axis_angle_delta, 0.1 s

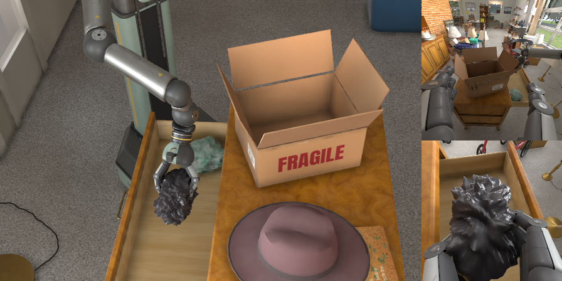R 716 -436 859, 33 -52 -79, -79 -61 7, 53, tips 0 -50 144, 23 26 147, 0 21 147, -23 19 147. L 484 233 1265, 68 -68 -29, -71 -70 -2, 126, tips 0 76 145, 23 -74 147, 0 -74 147, -23 -74 147. Camera 1692 -968 2174, -58 40 -71, 62 79 -6

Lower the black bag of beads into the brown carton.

right position: 0.0 0.6 3.0; rotation: -0.02 0.09 1.00 0.7; gripper: 3.9; thumb: 0.0 2.7 -0.3; index: 0.0 -1.6 -0.4; middle: 0.0 -1.5 -0.5; ring: 0.0 -1.7 -0.6
left position: 0.0 0.0 0.0; rotation: 0.33 -0.85 0.41 0.1
